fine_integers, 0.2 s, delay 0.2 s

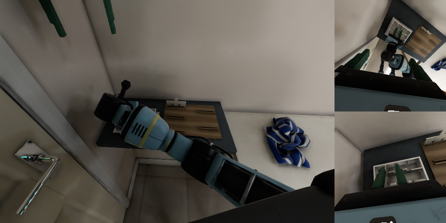R 650 38 91, 72 -21 -66, -28 -96 0, 28. L 591 90 414, 0 0 -100, 0 -100 0, 110. Base. Camera 174 -18 498, 70 -16 -70, -23 -97 0
64955,3805,9077,27310,-3990,12386,2763,59119,9005,41358,31406,11,-11,11000,0,0,0

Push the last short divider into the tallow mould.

66818,-5014,9379,27203,-4040,12326,3863,59133,8955,41356,31413,11,-15,11000,-12,10,-1
